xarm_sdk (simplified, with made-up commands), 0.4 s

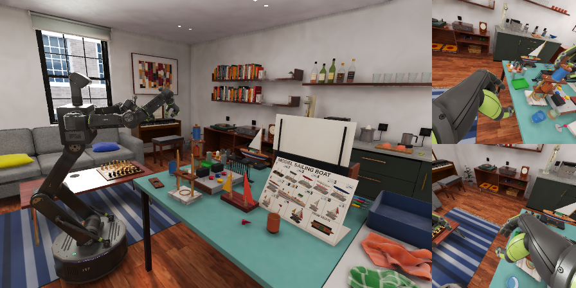R 627 -101 1217, -26 45 -86, 87 50 -1, 31, tips 15 24 124, 23 70 125, 6 70 125, -10 40 66, -21 39 60. L 502 63 1161, 38 -65 -66, -86 -50 0, 30, tips 15 -16 124, 15 -77 125, 7 -44 74, -10 -40 66, -21 -39 60. Base. Camera 394 -1716 1404, 34 91 -24, 94 -35 3
right.set_servo_cartesian([626.8, -101.3, 1217.0, -179.3, -31.2, 119.4])
right.set_gripper_position(276)
right.move_thumb(15.2, 23.7, 124.0)
right.move_index(23.4, 69.7, 125.4)
right.move_middle(6.3, 70.0, 125.2)
right.move_ring(-9.8, 40.4, 66.1)
right.move_little(-21.0, 38.8, 59.9)
left.set_servo_cartesian([501.5, 63.3, 1161.3, 180.0, -48.4, -59.9])
left.set_gripper_position(262)
left.move_thumb(15.0, -16.1, 124.1)
left.move_index(15.3, -77.4, 125.4)
left.move_middle(6.6, -44.0, 73.8)
left.move_ring(-9.7, -40.0, 66.0)
left.move_little(-21.5, -39.2, 59.7)
base.move(0.0, 0.0, 0.0)

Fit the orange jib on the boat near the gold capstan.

right.set_servo_cartesian([628.0, -100.9, 1216.6, -179.3, -31.2, 119.4])
right.set_gripper_position(274)
right.move_thumb(15.3, 23.6, 124.0)
right.move_index(23.4, 69.8, 125.3)
right.move_middle(6.3, 70.1, 125.1)
right.move_ring(-9.8, 40.5, 66.2)
right.move_little(-20.7, 38.7, 59.8)
left.set_servo_cartesian([502.3, 64.1, 1160.2, 180.0, -48.4, -59.9])
left.set_gripper_position(263)
left.move_thumb(15.1, -16.0, 124.1)
left.move_middle(6.6, -44.0, 73.9)
left.move_ring(-9.8, -40.0, 66.1)
left.move_little(-21.4, -38.9, 59.1)
base.move(-91.6, -45.9, -0.6)
